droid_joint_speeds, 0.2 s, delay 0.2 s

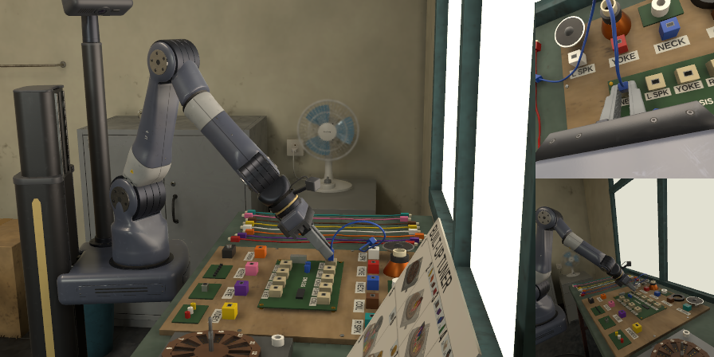R joints 39 29 100 53 24 -73, 505 -269 835, 64 -10 -76, -18 -98 -1, 15. Torso joints 353. Base. Camera 334 -1702 1317, 3 98 -22, 100 -4 -2

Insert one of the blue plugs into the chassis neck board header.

[0.00, 0.00, 0.00, 0.00, 0.00, 0.00, 0.73, 0.000, 0.000, 0.000, 0.00]
